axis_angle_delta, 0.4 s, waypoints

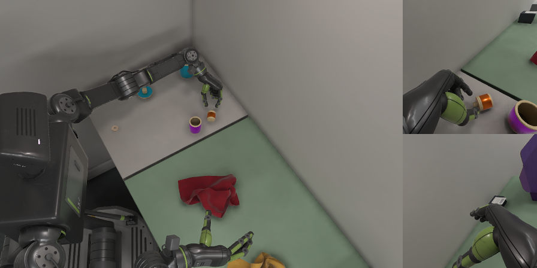R 510 -176 1211, 52 79 -33, 83 -56 -5, 96, tips 15 -12 123, 21 106 124, 4 106 125, -13 107 122, -28 104 102. L 552 445 857, -9 -52 -85, -98 18 0, 15, tips 15 -26 125, 15 -69 126, 7 -43 74, -10 -40 66, -22 -39 60. Base. Camera 396 -431 2118, 7 50 -86, 100 -10 2

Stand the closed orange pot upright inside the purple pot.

right position: 0.1 0.0 0.0; rotation: 0.94 0.33 -0.03 0.1
left position: 0.2 -0.6 -3.4; rotation: 0.41 0.23 -0.88 0.9; thumb: 0.0 0.1 0.0; index: 0.0 0.0 0.0; middle: 0.0 0.0 0.0; ring: 0.0 0.0 0.0; little: 0.0 0.0 0.0
base: 0.0 0.0 0.0
